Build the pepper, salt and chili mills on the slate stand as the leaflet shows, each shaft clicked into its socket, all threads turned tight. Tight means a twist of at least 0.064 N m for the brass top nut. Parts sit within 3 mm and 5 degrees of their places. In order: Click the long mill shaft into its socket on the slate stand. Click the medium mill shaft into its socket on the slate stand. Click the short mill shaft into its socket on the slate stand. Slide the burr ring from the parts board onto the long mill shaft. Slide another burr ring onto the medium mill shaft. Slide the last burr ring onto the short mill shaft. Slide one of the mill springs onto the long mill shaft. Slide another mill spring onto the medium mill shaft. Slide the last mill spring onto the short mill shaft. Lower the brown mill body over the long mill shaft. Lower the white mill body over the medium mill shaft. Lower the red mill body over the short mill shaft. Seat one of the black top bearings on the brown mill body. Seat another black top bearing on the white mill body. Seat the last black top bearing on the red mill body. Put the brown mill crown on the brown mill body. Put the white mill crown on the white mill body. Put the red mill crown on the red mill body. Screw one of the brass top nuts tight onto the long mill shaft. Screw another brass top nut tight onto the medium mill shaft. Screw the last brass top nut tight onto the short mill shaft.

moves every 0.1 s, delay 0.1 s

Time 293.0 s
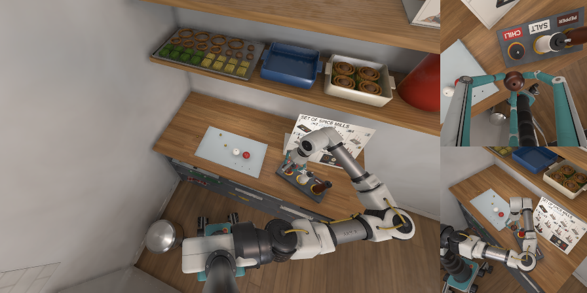C562 R594710329500600501510501400045t500473699i525515699m475515699e640652256

R550468470
R553470472
R554471473
R556474474
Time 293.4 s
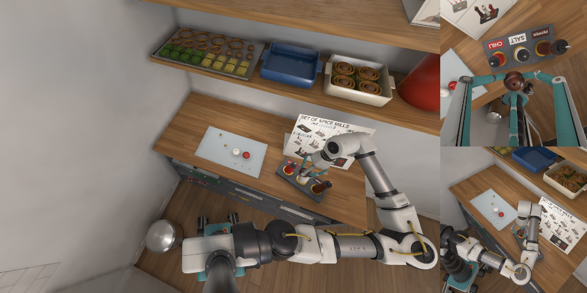C561 R611700319500600501510501400045t500473699i525515699m475515699e640647239

R557478475e493483462
R557483477e491476465
R554489478e491477470
R545494482
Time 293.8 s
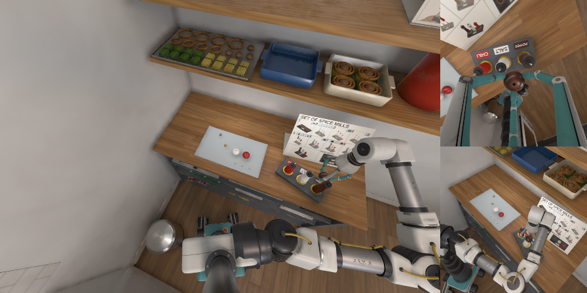C561 R631693311499600500510500400045t500473699i525515699m475515699e638642225

R533499487
R519502492i482491495
R508504497
R501504499
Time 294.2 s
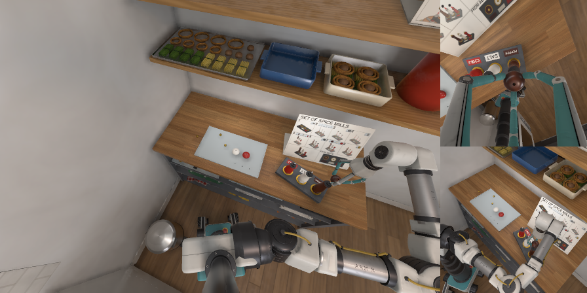C561 R642693307500600500510500400044t500473699i525515699m475515699e636638219

R498503500
R498502499
R498502499
hold
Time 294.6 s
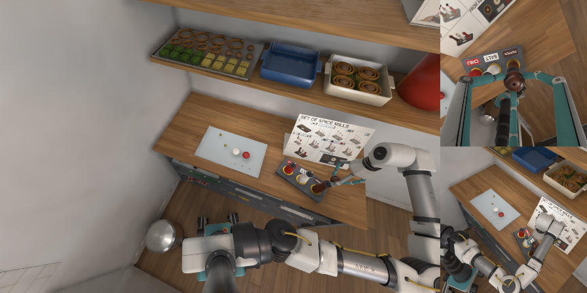C561 R642695307500600500510500400044t500473699i525515699m475515699e636638219

R499501500
hold
hold
hold
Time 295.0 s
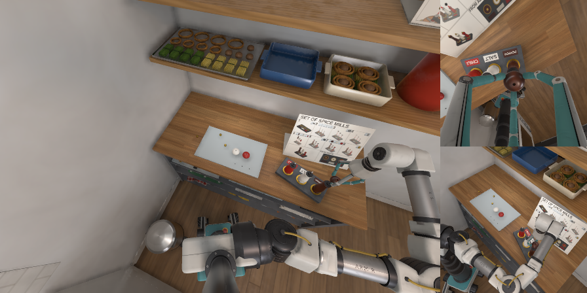C561 R642696307500600500510500400044t500473699i525515699m475515699e636638219

hold
R498504500
R497509502500500499500
R497515502
R498517501t500512497i483489495
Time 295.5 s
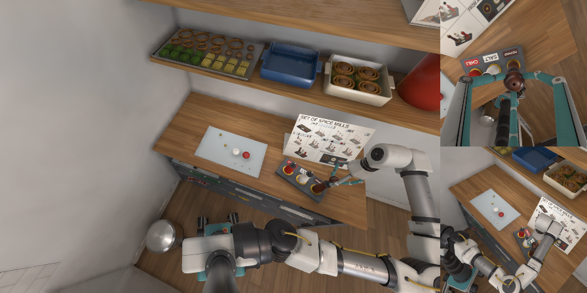C561 R642698307500600500510500400044t500473699i525515699m475515699e636638219

R499519500
R499520499
R498518499
R498514499
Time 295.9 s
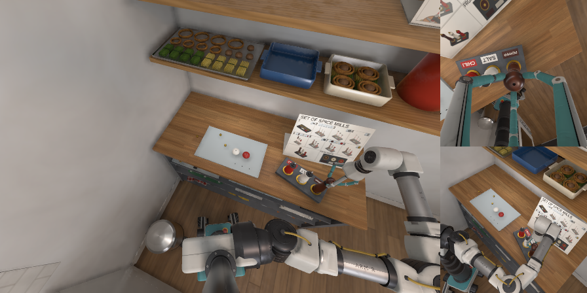C561 R642705308501600500510500400045t500473699i525515699m475515699e636638218

R499508499
hold
hold
hold
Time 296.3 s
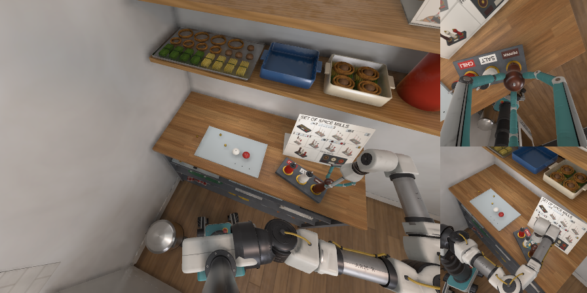C561 R642708308501600500510500400045t500473699i525515699m475515699e635638218

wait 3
R498499500500501500500t500506499i491495498m509495498
Rt500501500i500500501m500500501
Rt500499500i501500500m499500500
R499497499500499500500t500498500i501501500m499501500
R499487499i501501499m498501499e501504502
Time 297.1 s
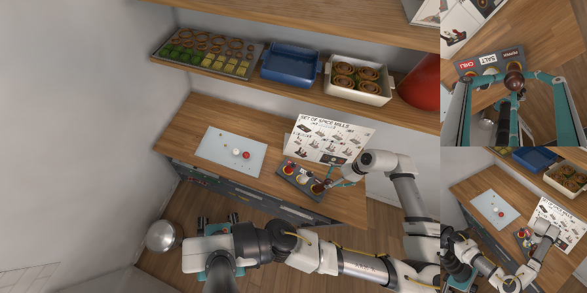C561 R642708308501600500509500400048t500471699i527516700m473516700e636638218

R498476499t500498500i502501500
R494468503500498500500t500493500i505503500m495503500
R487469507500496500500t500493500
R474475515500493500500
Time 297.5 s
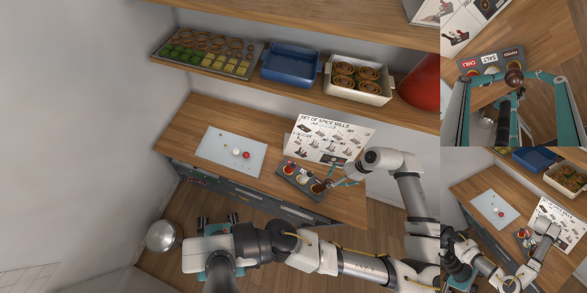C561 R642702308501600500510500401054t500467699i529517700m471517699e636639219

R462482523500491500500t500498500
R451491530500490500500i501500500m499500500
R445498533500490500500
R442505534500490500500
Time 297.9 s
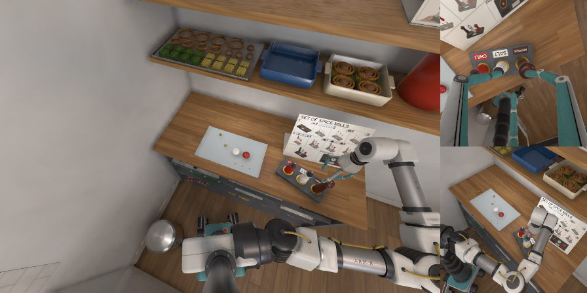C561 R631695315501600501519500402062t500462699i532519700m468519699e638640227

R441508534500490500500
R441511534500490500500
R442514533500489500500
R442516532500488501500
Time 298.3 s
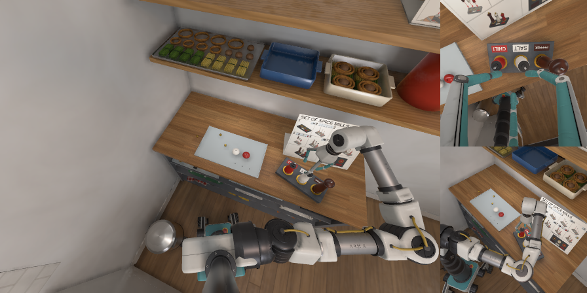C561 R612698326501600500531500405062t500462699i533519700m468519699e640646245

R443518531500487501500
R443520530500487501500
R443522529500486500500e487524552
R443524528500486500500
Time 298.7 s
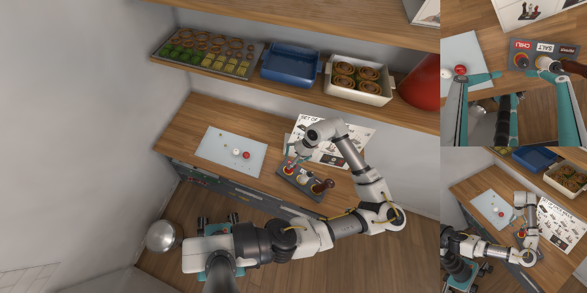C561 R595703336500600500543500410062t500462699i533519700m468519699e638655265

R443524528501485500500
R444525528501485500500
R444525528501485500500
R444525528500486500500
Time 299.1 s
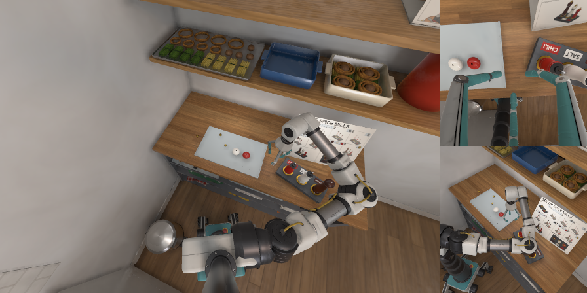C562 R577712346501600500557500418062t500462699i533519700m468519699e631663284

R444524528500487501500
R443523528500488501500
R444523529501489501500
R444523529501489500500
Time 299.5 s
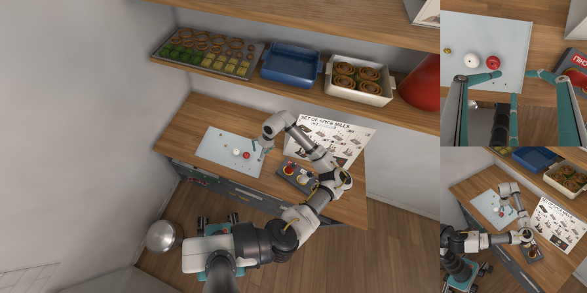C562 R556722357500600499571499430062t500462699i533519700m467519699e620671301

R444523529501490500500
R445522528501491500500
R449521526501493500500
R458518521501494500500
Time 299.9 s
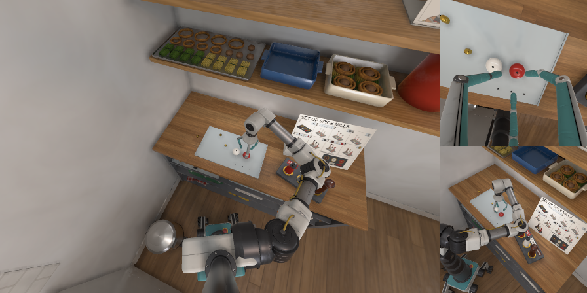C562 R537730368500600499579499439062t500462699i533519700m467519699e605676314

R469513515
R482507508
hold
hold
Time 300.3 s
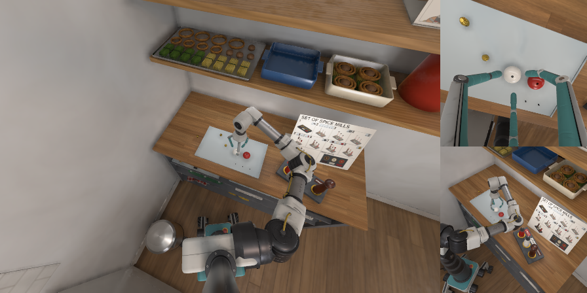C562 R527735374500600499582499443062t500462699i533519700m467519699e595679321

hold
hold
hold
hold
R500511498
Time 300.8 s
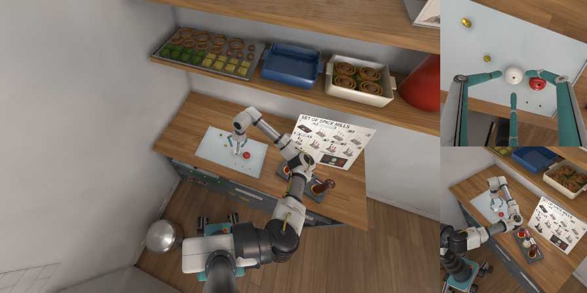C562 R526735374500600500582500443062t500462699i533519700m467519699e595679321

R500522498
R500528498
R500524499
R499515499
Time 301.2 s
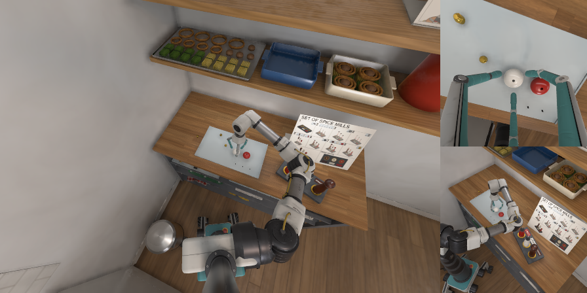C562 R526742374500600500582500443062t500462699i533519700m467519699e595682320

hold
R499501499
hold
hold
Rt500504500i495498500m504498500
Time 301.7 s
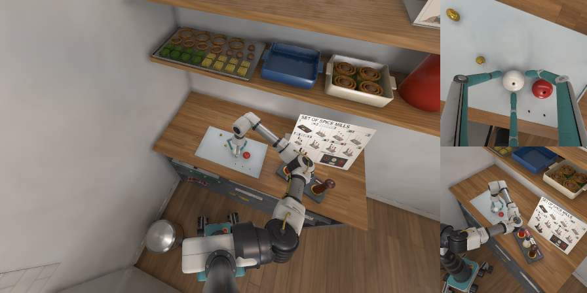C562 R526745374500600500582500443062t500462699i533519700m467519699e595683320

hold
Rt500504500i495497500m504498500
Rt500504500i496497500m504497500
Rt500504500i496497500m504497500
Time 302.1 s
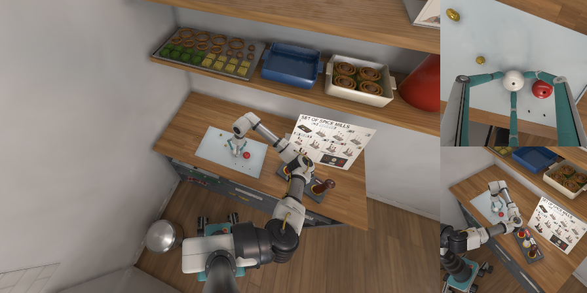C562 R526745374500600500582500443053t500467699i527516700m471517700e595683320

Rt500504500i495497500m504498500
Rt500499500i499500500m501500500
Rt500504499i493496498m507496498
Rt500510498i487492496m514492496
Rt500515496i482490494m518490494
hold
Rt500513497m517490495
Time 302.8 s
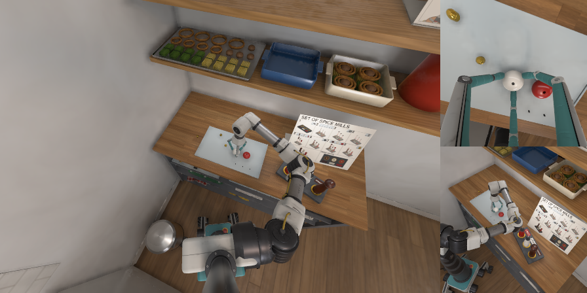C562 R526745374500600500582500443045t500470699i524514699m475514699e595683320

Ri482489494
Rt500512497
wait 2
R499487499
R500475499
R503464497
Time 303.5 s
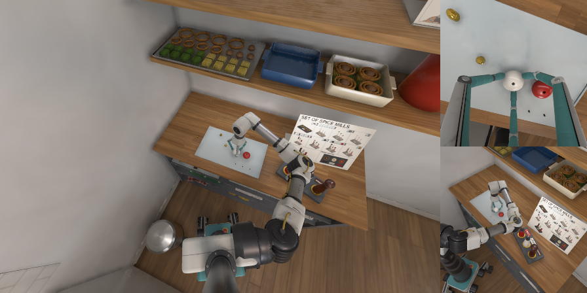C562 R526745374500600500582500443044t500471698i524514699m475514699e595683320

R509462493
R522462487
R535464480e535474482
R546468474e544473473
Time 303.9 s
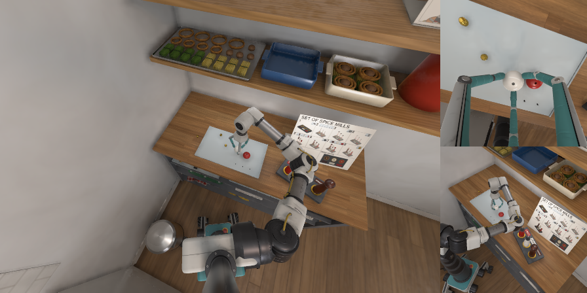C562 R528735373500600500582500443044t500471698i524514699m475514699e598678319

R551472470i482490495e547475466
R554476469
R555478469
R555478469
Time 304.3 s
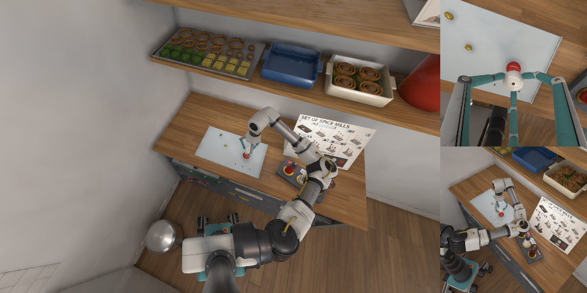C562 R545723364500600501582501443044t500471698i524514699m475514699e613670309

R555477469
R554476469
R554476469
R554475469
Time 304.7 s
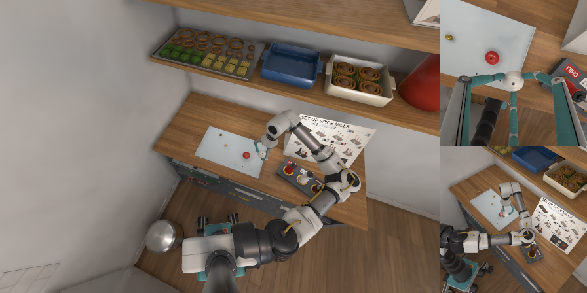C562 R564716354500600501582501443044t500471698i524514699m475514699e626664293

R554475470
R554474470
R554474470
R555475470
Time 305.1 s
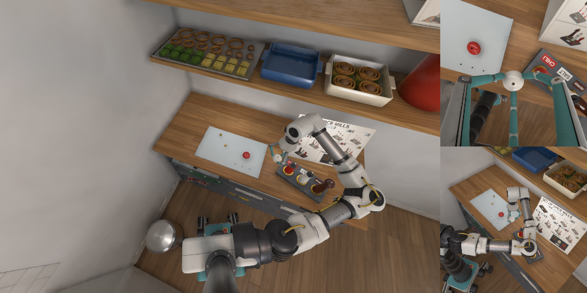C562 R583708344500600500582500443044t500471698i524514699m475514699e635658275

R555476470
R556478470
R556481470
R555486470
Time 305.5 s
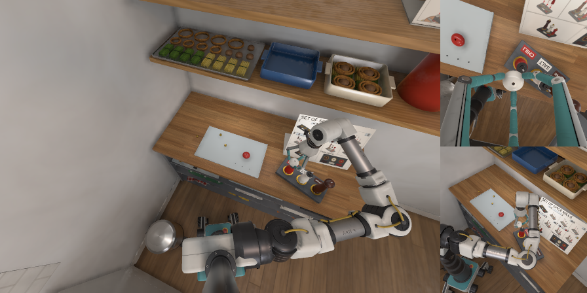C562 R601700334500600500582501443044t500471698i524514699m475514699e640651257

R552492472
R543497477m518491495
R532500483
R518502490
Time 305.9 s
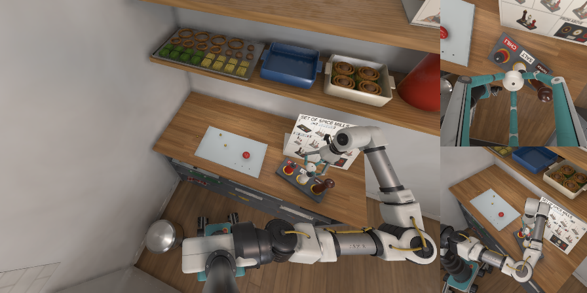C561 R619697325500600500582500443044t500471698i524514699m475514699e640646240

R507504495
R500504498
R498504499
R499502499
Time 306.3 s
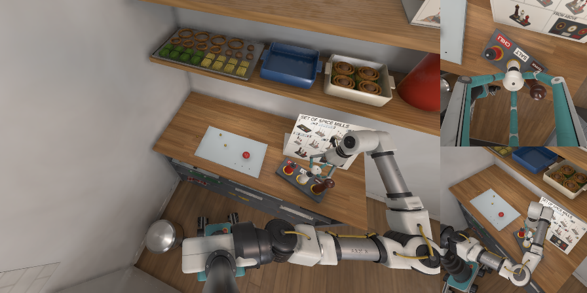C561 R624699322500600500582500443044t500471698i524514699m476515699e640644236

R499502499
hold
R499500499i481491494m517490495
hold
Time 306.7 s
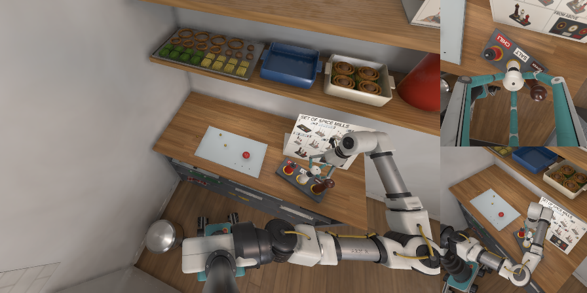C561 R624700322500600500582500443044t500471698i524514699m476515699e640644236

hold
hold
R498504499
R498510499501499499500
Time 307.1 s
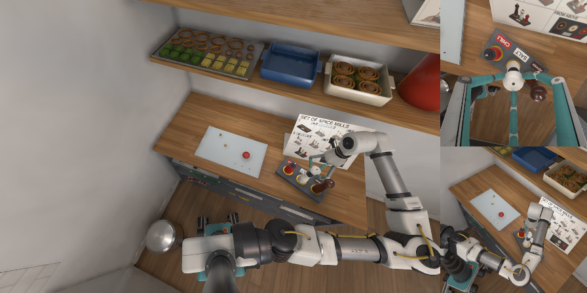C561 R624700322500600500582500443044t500471698i524515699m475514699e640644236

R498516499
R498518499
R498519499500500500500e500502496
R499520499e500502497
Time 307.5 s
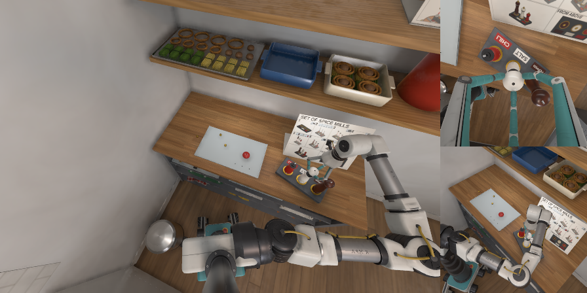C561 R624706323501600501583500444044t500471698i524515699m475514699e639643235

R499517499e500502497
R499514498e500501497
hold
hold
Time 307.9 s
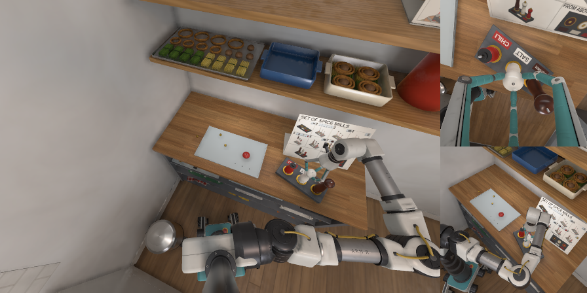C561 R624712322501600501583500444044t500471698i524515699m475515699e639644234

R499500499
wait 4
R498499499500501500500t500506499i491495498m509495498
Rt500501500i500500501m500500501
Rt500499500i501500500m499500500
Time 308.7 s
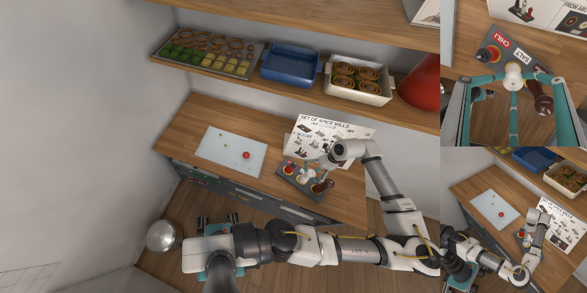C561 R624713322501600501582500443044t500471698i524515699m475515699e639644234

R499497499t500498500i501501500m499500500
R499488499500499500500t500498500i501501499m498501499
R498477499t500497500i502501500
R493472502t500494500i506503500m494503500
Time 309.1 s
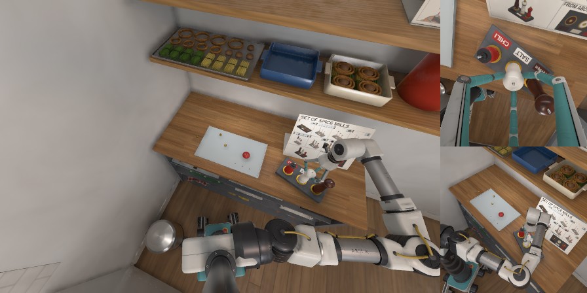C561 R624712322501600500582500443049t500469699i526516700m473516699e639644234

R486474507i506503500
R472481516t500496501
R459488525
R447496532
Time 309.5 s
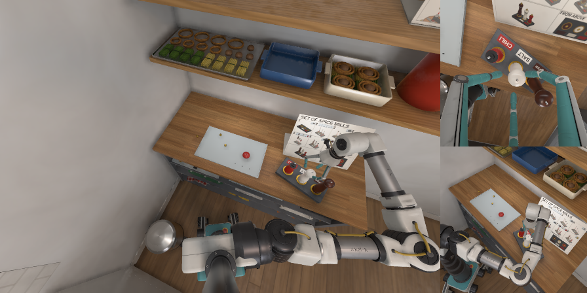C561 R621704325501600501583500444062t500463699i532519699m468518699e640645239

R442502535
R440509535
R440514533
R441521531
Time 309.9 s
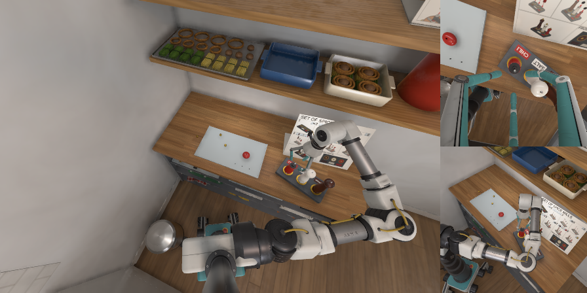C561 R603704336501600500583500444063t500462700i532519699m468519699e639652258

R442525529
R442529528
R443531527e479519547
R443532526
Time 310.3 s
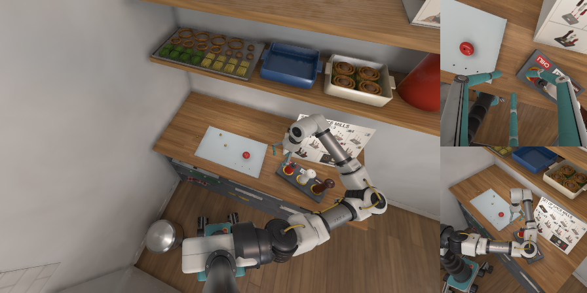C562 R583712347501600500583499444063t500462700i532519699m468519699e634660278

R444531526
R443531526
R443530526
R444529526500500501500
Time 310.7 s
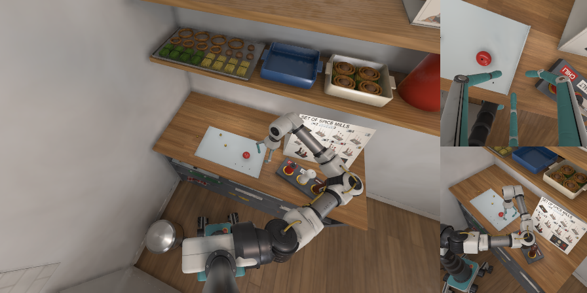C562 R564723356501600500583499444063t500462700i532519699m468519699e625667294

R447527524
R456523519
R467517514
R481509507
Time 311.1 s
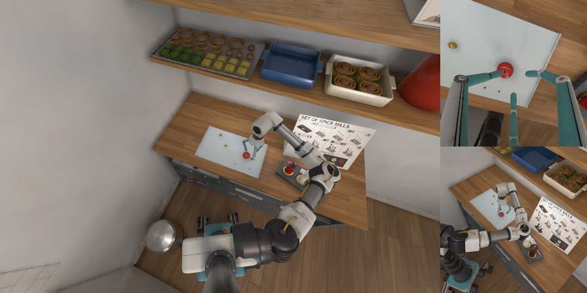C562 R547733365500600499583499444063t500462700i532519699m468519699e613674308

hold
R498500499501500500500
hold
hold
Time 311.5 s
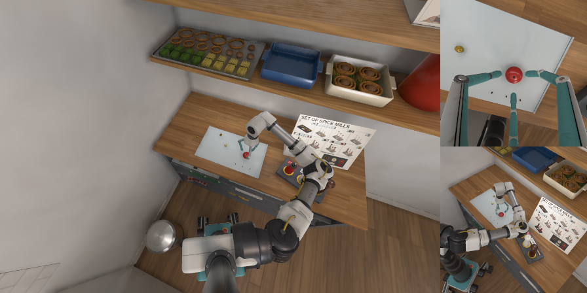C562 R543736367500600499583500444063t500462700i532519699m468519699e610676311

R499498499
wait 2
R499510500t500501500
R499521500
R499528500
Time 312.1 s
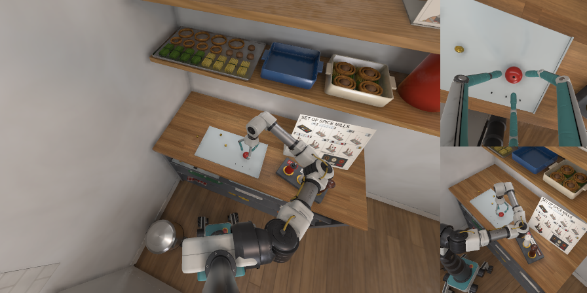C562 R543736367500600500583500444062t500462700i532519699m468519699e610676310

R500524500
R499515499
hold
hold
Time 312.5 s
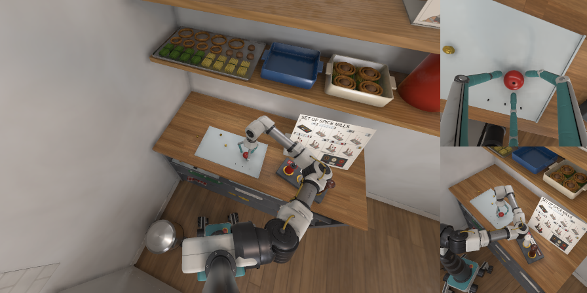C562 R543745367500600500583500444062t500463700i532519699m468519699e610679309

R499500499
hold
hold
hold
Rt500503500i498498500m502499500
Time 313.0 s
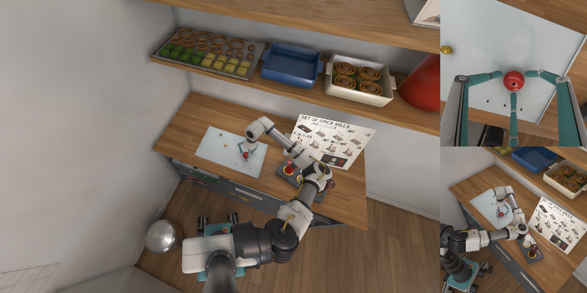C562 R543746367500600500583500444062t500463700i532519699m468519699e610679309

Rt500505500i496497500m504498500
Rt500505500
Rt500505500i496498500m504498500
Rt500505500i496498500m504498500
Rt500505500i496497500m504498500
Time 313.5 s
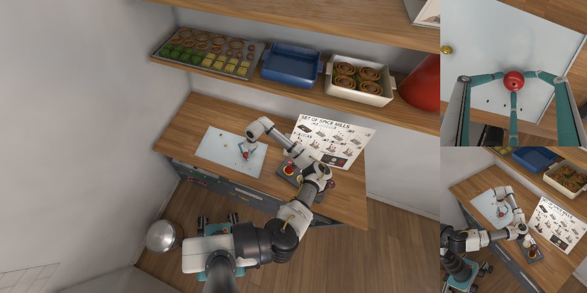C562 R543746367500600500583500444053t500468700i529517700m471517699e610679309

Rt500501500i496497500m504498500
Rt500504499i495497499m505497499
Rt500510497i488494497m511493497
Rt500515496i482490495m517490495
